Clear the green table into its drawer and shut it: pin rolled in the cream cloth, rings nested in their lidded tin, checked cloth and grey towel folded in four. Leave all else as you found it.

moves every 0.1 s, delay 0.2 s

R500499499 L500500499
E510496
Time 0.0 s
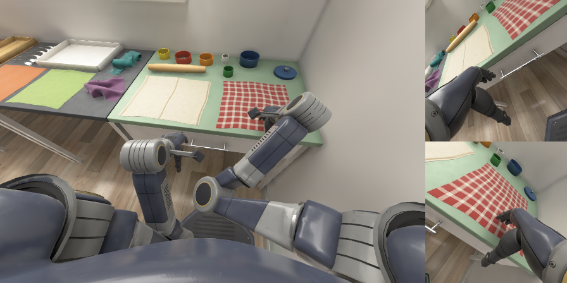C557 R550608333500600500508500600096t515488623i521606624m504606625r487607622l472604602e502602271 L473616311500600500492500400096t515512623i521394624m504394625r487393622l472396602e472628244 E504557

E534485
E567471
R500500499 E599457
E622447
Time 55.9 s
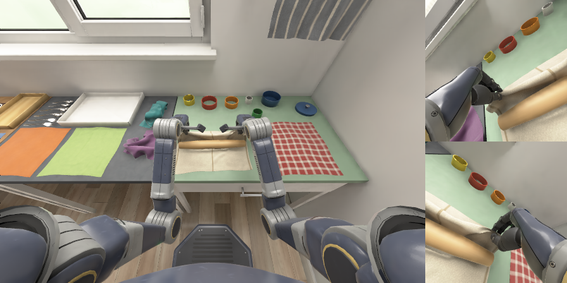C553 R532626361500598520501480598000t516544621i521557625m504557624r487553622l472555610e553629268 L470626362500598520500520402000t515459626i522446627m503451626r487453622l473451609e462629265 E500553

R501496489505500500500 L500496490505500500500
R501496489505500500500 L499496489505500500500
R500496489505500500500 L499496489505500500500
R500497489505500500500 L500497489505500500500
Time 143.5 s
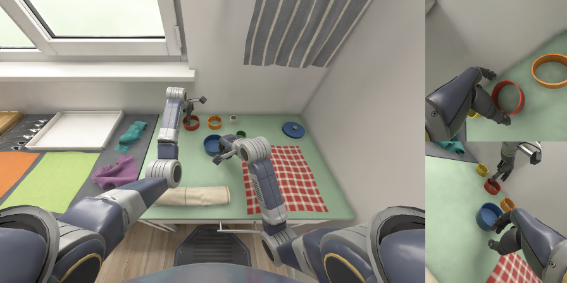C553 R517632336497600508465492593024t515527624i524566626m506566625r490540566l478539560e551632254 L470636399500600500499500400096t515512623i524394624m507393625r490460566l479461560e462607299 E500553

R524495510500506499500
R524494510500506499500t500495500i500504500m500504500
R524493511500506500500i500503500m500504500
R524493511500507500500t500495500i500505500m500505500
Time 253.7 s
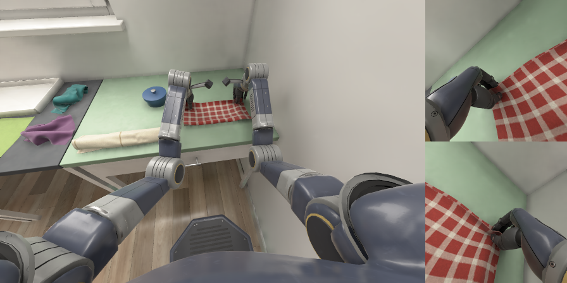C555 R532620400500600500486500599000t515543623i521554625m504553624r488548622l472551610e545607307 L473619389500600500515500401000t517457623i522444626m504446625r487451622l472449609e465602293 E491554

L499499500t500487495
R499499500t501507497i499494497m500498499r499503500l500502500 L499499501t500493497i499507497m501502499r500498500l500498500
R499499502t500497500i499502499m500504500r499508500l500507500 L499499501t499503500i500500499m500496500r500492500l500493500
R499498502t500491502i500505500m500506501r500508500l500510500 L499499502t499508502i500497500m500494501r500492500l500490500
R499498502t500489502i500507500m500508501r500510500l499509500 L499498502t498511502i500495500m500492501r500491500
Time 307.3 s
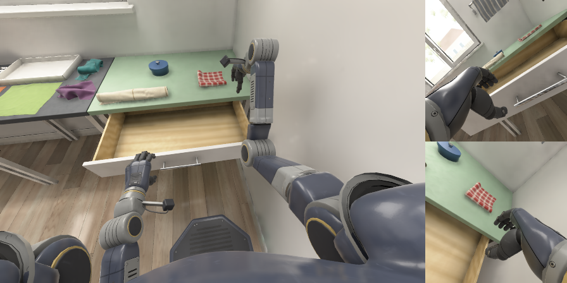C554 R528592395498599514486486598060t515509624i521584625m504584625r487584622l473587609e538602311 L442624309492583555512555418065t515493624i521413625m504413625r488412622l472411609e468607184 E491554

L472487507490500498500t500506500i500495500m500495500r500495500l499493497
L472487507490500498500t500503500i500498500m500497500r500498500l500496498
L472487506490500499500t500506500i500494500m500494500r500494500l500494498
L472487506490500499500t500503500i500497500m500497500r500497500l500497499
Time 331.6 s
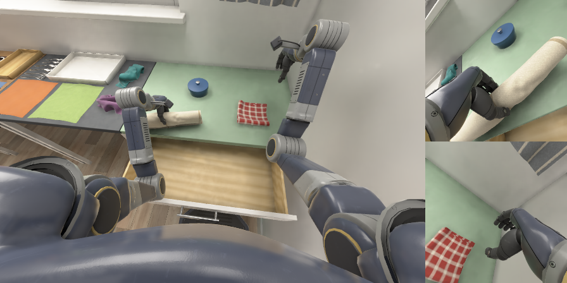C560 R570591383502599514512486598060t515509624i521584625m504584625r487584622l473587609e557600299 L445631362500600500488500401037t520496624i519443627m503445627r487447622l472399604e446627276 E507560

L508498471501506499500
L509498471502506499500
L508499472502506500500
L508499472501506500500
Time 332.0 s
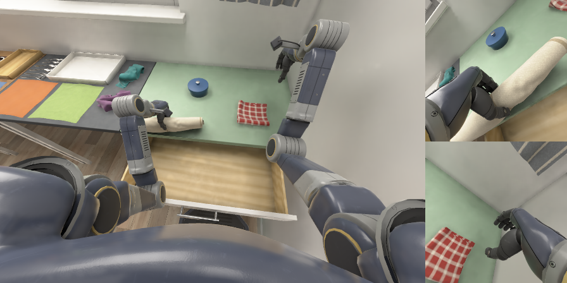C560 R570591383502599514512486598060t515509624i521584625m504584625r487584622l473587609e557600299 L448631353501600502480502402037t520496624i519443627m503445627r487447622l472399604e447629270 E507560

L508499473501506500500
L508500473501505499500
L507503472501504499500
L506506472501502499500
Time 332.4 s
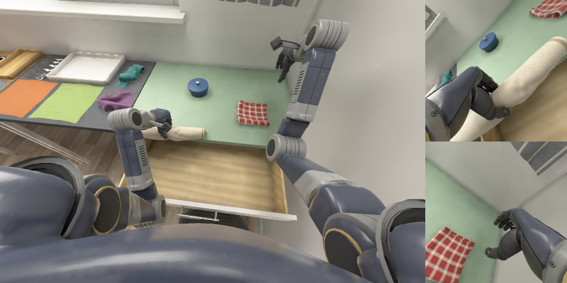C560 R570591383502599514512486598060t515509624i521584625m504584625r487584622l473587609e557600299 L452631340502600505471505404037t520496624i519443627m503445627r487447622l472399604e449631255 E507560

L505508474502501499500
L505510475
L504512476502500500500
L504514479502500500500
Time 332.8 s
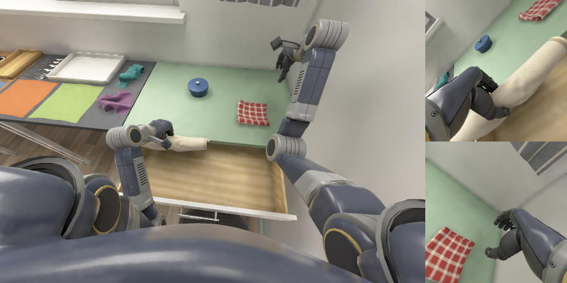C560 R570591384502599514512486598060t515509624i521584625m504584625r487584622l473587609e557600299 L454635329503600508469508405037t520496624i519443627m503445627r487447622l472399604e452630239 E507560

L503518484502500499500
L502521490
L500525495
L500527497501500500500
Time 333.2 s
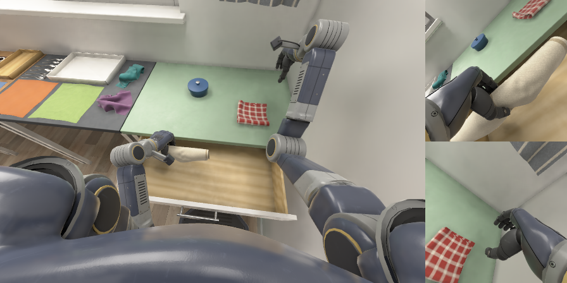C560 R570591384502599514512486598060t515509624i521584625m504584625r487584622l473587609e557600300 L455643323504599511469511405037t520496624i519443627m503446627r487448622l472399604e455625224 E507560

L500527497
L500526497501500500500
L500526498
L500526498501500500500
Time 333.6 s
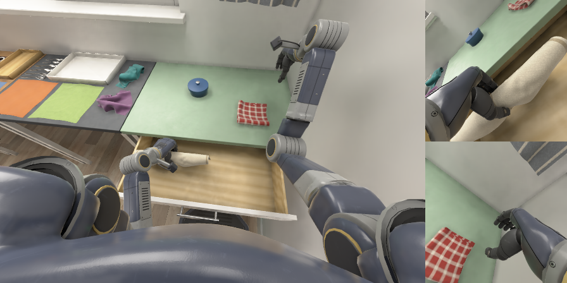C560 R570591384502599514512486598060t515509624i521584625m504584625r487584622l473587609e557600299 L455655322504599512469512406037t520496624i519443627m503446627r487448622l472399604e456622217 E507560

L500524499
L500522499501500500500
L501519501
L501515503501500499500
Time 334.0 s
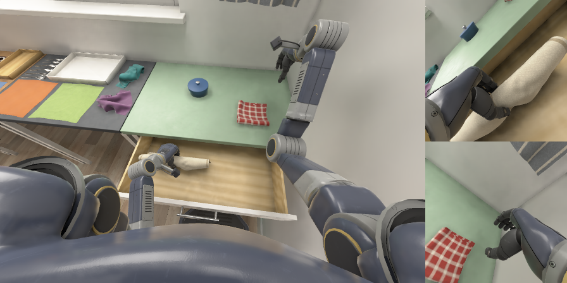C560 R570591384502599514512486598060t515509624i521584625m504584625r487584622l473587609e557600299 L455666322504599513469513406037t520496624i519443627m503446627r487448622l472399604e456621215 E507560

L501510506
L500507507501500500500
L501506507502500500500
L501505507
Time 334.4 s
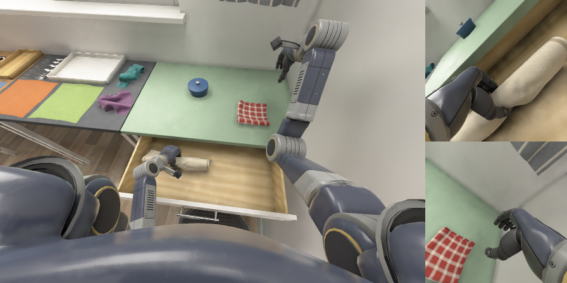C560 R570591384502599514512486598060t515509624i521584625m504584625r487584622l473587609e557600299 L456673324505599514469515406037t520496624i519443627m503446627r487448622l472399604e455622217 E507560

L501505507501500500500
L501505507501500500500
hold
hold
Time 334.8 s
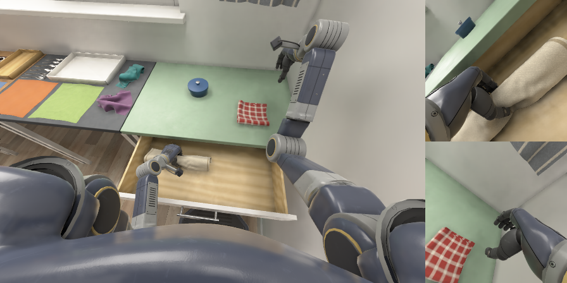C560 R570591384502599514512486598060t515509624i521584625m504584625r487584622l473587609e557600299 L456675327505599516469516406037t520496624i519443627m503446627r487448622l472399604e455623219 E507560

L500499499
hold
hold
hold
hold
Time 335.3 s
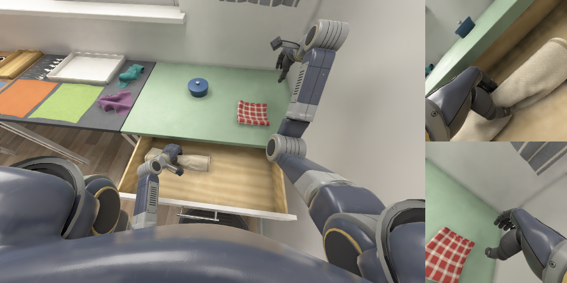C560 R570591384502599514512486598060t515509624i521584625m504584625r487584622l473587609e557600299 L456676328505599516470517406037t520496624i519443627m503446627r487448622l472399604e454624220 E507560

L500501500501500499500
L500502501
L500502501
L500502501
L501503501
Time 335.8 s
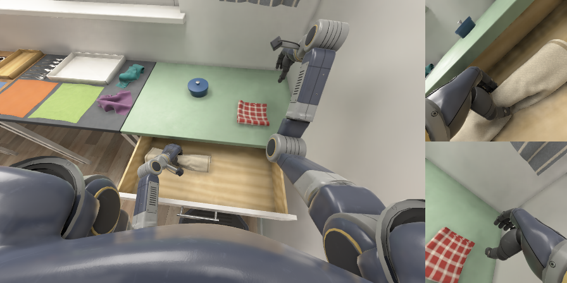C560 R570591384502599514512486598060t515509624i521584625m504584625r487584622l473587609e557600299 L456677329506598517470518406037t521496624i519443627m503446627r487448622l472399604e454624220 E507560

L501502501
L500502501501500500500
L500502501
L500503501
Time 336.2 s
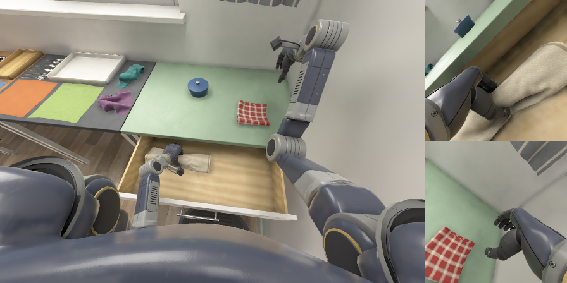C560 R570591384502599514512486598060t515509624i521584625m504584625r487584622l473587609e557600299 L456678329506598518470519406037t521496624i519443627m503446627r487448622l472399604e454624221 E507560

L501504501500500499500
L500499499500500500500
L500498498500500500500
hold
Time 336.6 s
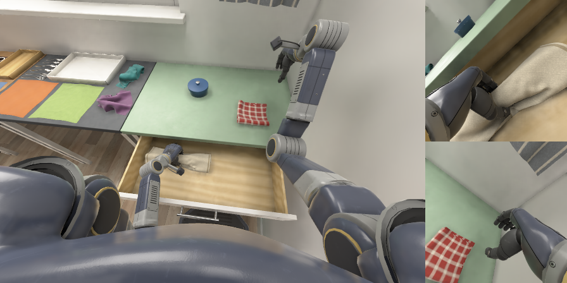C560 R570591384502599514512486598060t515509624i521584625m504584625r487584622l473587609e557600300 L456679330506598518470519407036t521496624i519443627m503446627r487448622l472399604e454624221 E507560

hold
hold
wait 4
L500500499t497461494i501520492m501509495r500501499
Lt496476499i501500499m500491500r499485502l500502501
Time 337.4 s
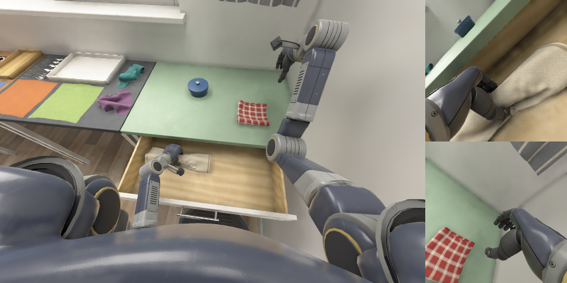C560 R570591384502599514512486598060t515509624i521584625m504584625r487584622l473587609e557600299 L457679330506598518470519407036t521496624i519443627m503446627r487448622l472399604e454624221 E507560

Lt495495501i501478501m501469500r500472502l500505503
Lt496504500i500467499m501467499r500464500l500506503
Lt498512500i499471497m501475498r500477499l500503501
Lt499509499m501486497r501487498l500502501
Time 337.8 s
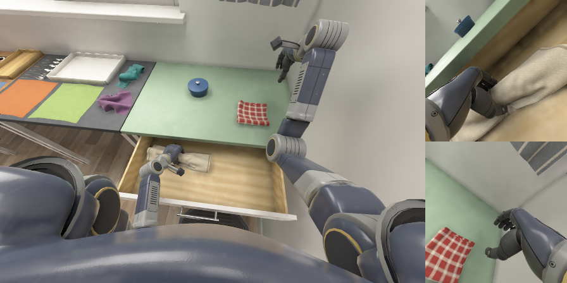C560 R570591384502599514512486598060t515509624i521584625m504584625r487584622l473587609e557600299 L457679330506598518470519406046t516489625i522430628m503427628r487428624l472401605e454624221 E507560

Li499494498r501494499
Li500499500
Lm500499500
hold
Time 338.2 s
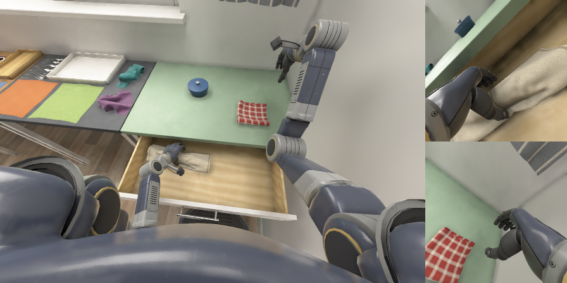C560 R570591384502599514512486598060t515509624i521584625m504584625r487584622l473587609e557600299 L457679330506598518470519407078t515500624i521406625m504407625r488408622l472406607e454624221 E507560

hold
hold
L499493497r500499500l500499500
L499488496499500500500t500501500i500499500m500499500r500498500
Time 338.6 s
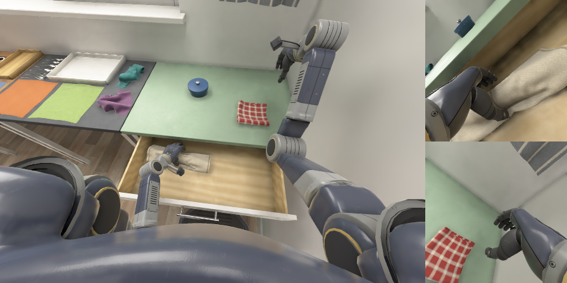C560 R570591384502599514512486598060t515509624i521584625m504584625r487584622l473587609e557600299 L457679330506598518470519407078t515500624i521406625m504407625r488407622l472405607e454624221 E507560

L499486495
L500486495499500501500t500502500i500499500m500498500l500498499
L499485495498500501500i500499500
L499485496i500499500r500499500l500497499
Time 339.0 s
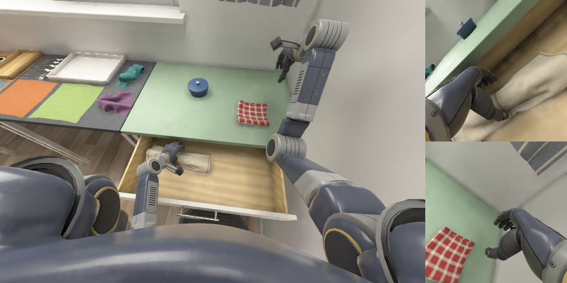C560 R570591384502599514512486598060t515509624i521584625m504584625r487584622l473587609e557600299 L456674328506598517470518406080t515501624i521406625m504406625r488405622l472406607e454624220 E507560

L499485496499500500500i500499500
L500484495499500500500t500501500i500499500m500499500r500498500l500497499
L501481495498500501500
L502479495t500502500i500498500m500498500l500499499
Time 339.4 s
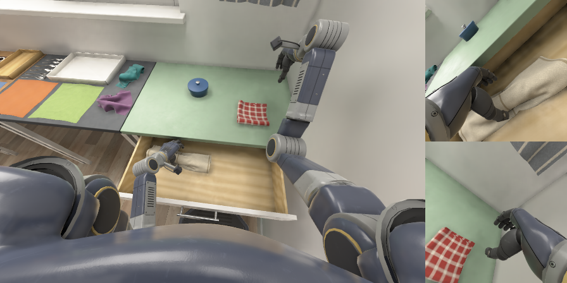C560 R570591384502599514512486598060t515509624i521584625m504584625r487584622l473587609e557600299 L456668326505599515470516406082t515502624i521404625m504405625r488404622l472403606e455623219 E507560

L502477496498498501500
L503474495m500498500r500499499l500498499
L504471495498498500500
L505470495498498500500t500501500i500499500r500498500l499496498
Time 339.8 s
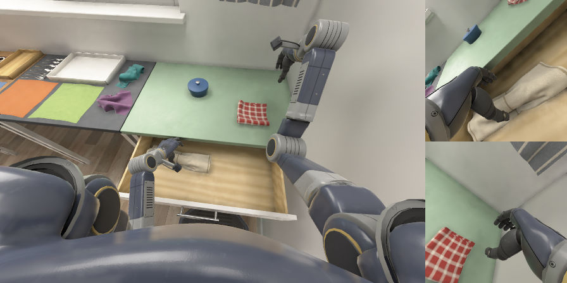C560 R570591384502599514512486598060t515509624i521584625m504584625r487584622l473587609e557600299 L457657324503599512471513405087t515504624i521402625m504403625r488403622l473405607e455623219 E507560

L505470496498497501500
L505470495498498501500t500501500i500499500m500499500r500498500
L505469495497498500500
L505471496498498500500l499496498
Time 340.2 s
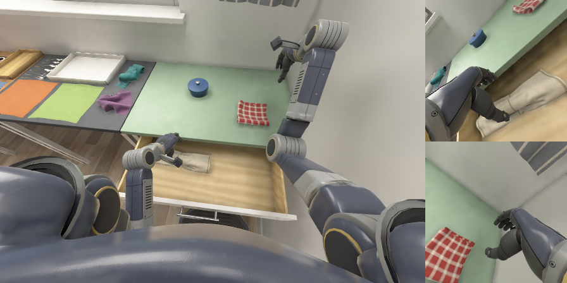C560 R570591384502599514512486598060t515509624i521584625m504584625r487584622l473587609e557600299 L459645323502600510475510404088t515505624i521401625m504402625r488401622l473404606e454624221 E507560

L502483497
L500494498499500500500
hold
hold
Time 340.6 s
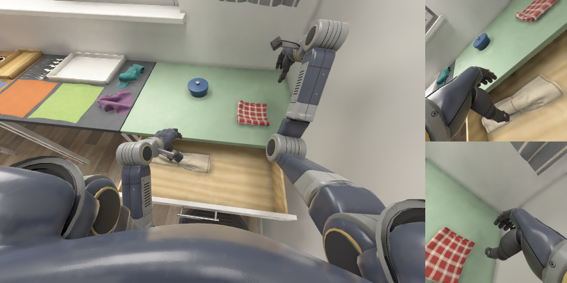C560 R570591384502599514512486598060t515509624i521584625m504584625r487584622l473587609e557600299 L460636321502600507477507403089t515505624i521401625m504401625r488400621l473403606e452627227 E507560

hold
hold
R493515490498500500500t500497500i500503500m500504500r500504500l500503500
R486530481495500501500t500496500i500504500l500504500
R482537477494500501500t500494500i500506500m500506500r500506500l500504499 L500500499
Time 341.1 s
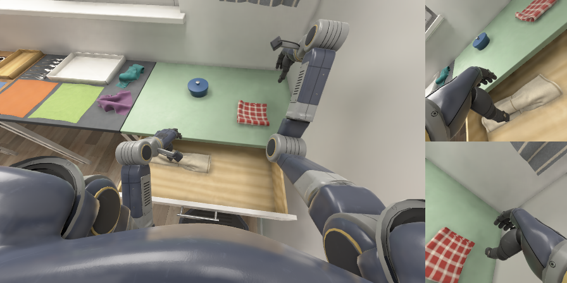C560 R569593382502599513512487598061t515509625i521585625m504585625r487585622l473588609e557602298 L460636321502600507477507403089t515505624i521401625m504401625r488400621l473403606e452627228 E507560

R483536477494500500500t500496500i500503500m500503500
R483536478494500501500t500494500i500505500m500506500r500506500l500506498
R483536478494500501500t500496500m500504500
R483536479494500501500t500494500i500507500m500506500r500506500l499507497
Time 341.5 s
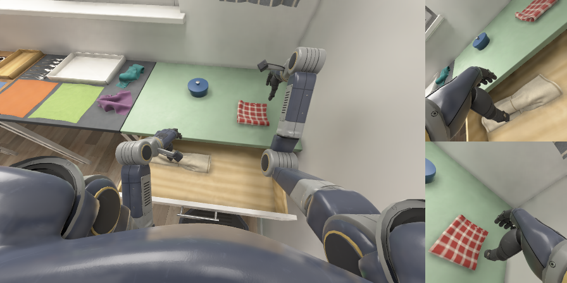C560 R562608374501600505512495599071t515504625i521590625m504590625r487591622l473590609e554610291 L460636321502600507477507403089t515505624i521401625m504401625r488400621l473403606e452627228 E507560

R484535479494500501500i500504500
R487533482494500501500t500495500i500505500m500505500r500505500l499505498
R490530485495500500500
R493526490497500500500
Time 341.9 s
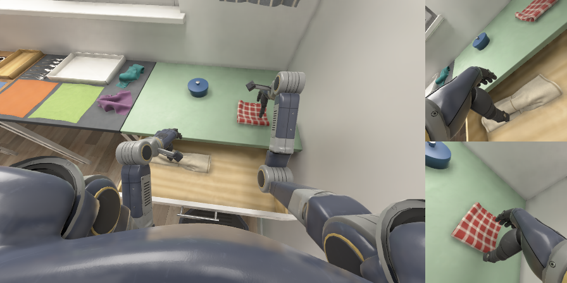C560 R555625364499600495513505599086t515496625i521597625m504597626r487598622l472596606e551619279 L460636321502600507477507403089t515505624i521401625m504401625r488400621l473403606e452627228 E507560

R495522494
R498519496
R500518498499500500500
R500518499
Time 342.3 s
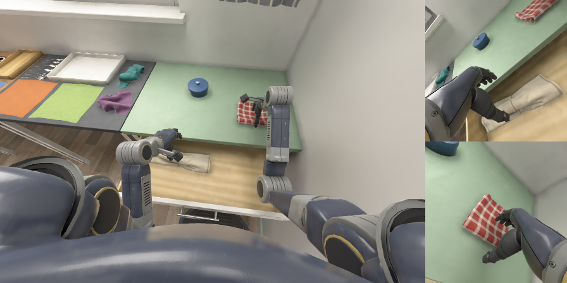C560 R552635361499600493513507599090t515494625i521599625m504599626r487600622l472599605e551623273 L460636321502600507477507403089t515505624i521401625m504401625r488400621l473403606e452627228 E507560

R500517498
R500510498
hold
hold
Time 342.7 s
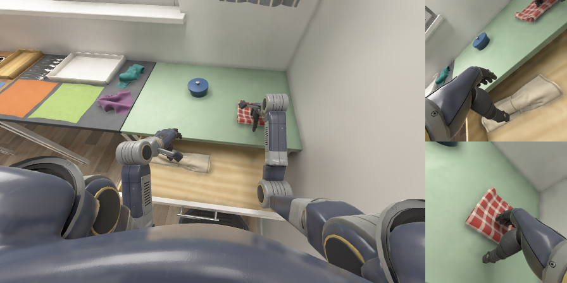C560 R552642360499600491513509599090t515494625i521599625m504599626r487600622l472599605e551624270 L460636321502600507477507403089t515505624i521401625m504401625r488400621l473403606e452627228 E507560

hold
R500500499
R500501499
R500501499
R500501499
R500501499
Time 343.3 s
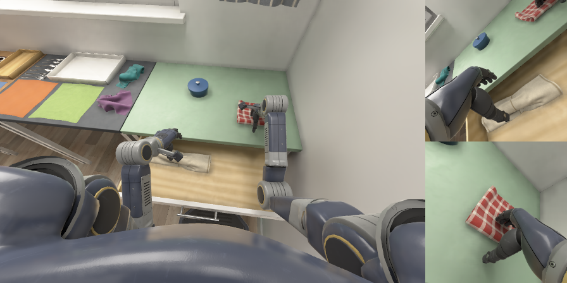C560 R552643360499600492513508599090t515494625i521599625m504599626r487600622l472599605e551624270 L460636321502600507477507403089t515505624i521401625m504401625r488400621l473403606e452627228 E507560

R500501499
hold
hold
R499500492
